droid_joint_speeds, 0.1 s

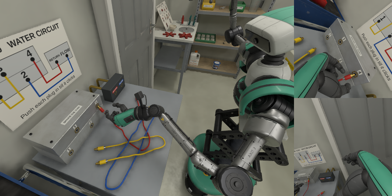R joints 96 65 -18 103 -82 84 -112, 446 -248 471, 24 82 -52, 97 -17 18, 96, tips 15 -12 123, 21 106 124, 4 106 125, -13 107 122, -28 104 102. L joints 35 62 -18 109 18 -54 147, 663 382 121, 90 -38 -21, -32 -90 29, 16, tips 15 -25 124, 15 -69 125, 7 -44 75, -10 -41 66, -21 -39 60. Torso joints 189. Base. Camera 325 718 603, 31 -66 -68, -91 -41 -1

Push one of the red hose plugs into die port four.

[0.00, 0.00, 0.00, 0.00, 0.00, 0.00, 0.00, 0.00, 0.000, 0.000, 0.000, 0.000, 0.000, 0.000, 0.000, 0.000, 0.000, 0.000, 0.000, 0.000, 0.000, 0.000, 0.000, 0.27, -0.32, -0.18, -0.46, -0.10, 0.18, -0.20, 0.83, 0.000, 0.000, 0.000, 0.000, 0.000, 0.000, 0.000, 0.000, 0.000, 0.000, 0.000, 0.000, 0.000, 0.000, 0.000, 0.000, 0.000, 0.000, 0.00]
